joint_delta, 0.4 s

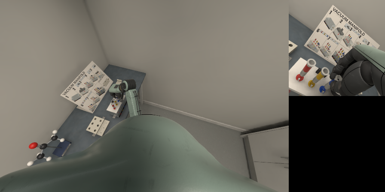R joints -19 9 115 32 -94 -41, 493 273 1050, 5 9 -99, 32 94 10, 3, tips 19 45 148, 30 66 150, 7 69 150, -14 51 68. Torso joints 785. Base. Camera 95 4 1750, 52 5 -85, 9 -100 0

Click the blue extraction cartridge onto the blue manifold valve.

R500500495498499500502t499499500i500501500m500501500r500500500 B500500500
